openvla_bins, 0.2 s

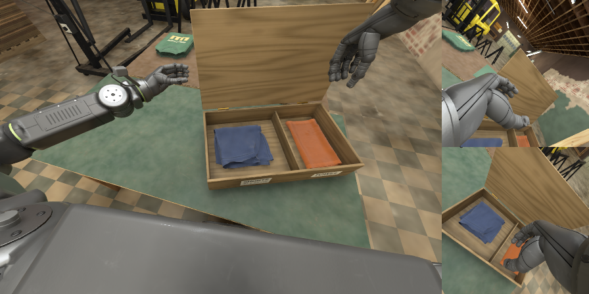R 258 -145 311, 3 79 62, -9 -61 78, 33, tips 12 16 105, 18 62 106, 4 63 105, -11 63 102, -23 65 92. L -111 -222 448, 100 -8 6, 10 82 -56, 48, tips 12 -9 104, 18 -69 105, 3 -70 105, -11 -70 102, -23 -72 92. Base. Head 8 58. Camera 675, 0 -53 -85

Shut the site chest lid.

128 128 128 128 128 128 105 128 128 128 128 128 128 128 128 128 128 128 128 128 128 128 112 110 138 123 129 126 152 128 128 128 128 128 128 128 128 128 128 128 128 128 128 128 128 128 128 128 128
